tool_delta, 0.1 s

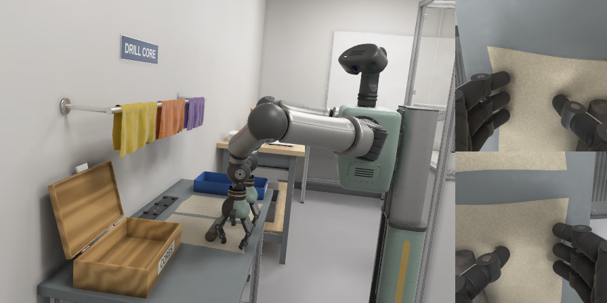R 92 509 1404, -1 100 1, 98 1 -21, 45, tips 0 -32 145, 23 31 147, 0 31 147, -23 31 147. L 57 515 1249, 0 100 0, -98 0 21, 45, tips 0 32 145, 23 -30 147, 0 -30 147, -23 -30 147. Base. Camera 534, 1 17 98, 100 -7 0

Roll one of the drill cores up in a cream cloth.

R500500503500500500501t500499500i500500500m500500500r500500500 L500500503500500500501t500500499i500500500m500500500r500500500 B500500500
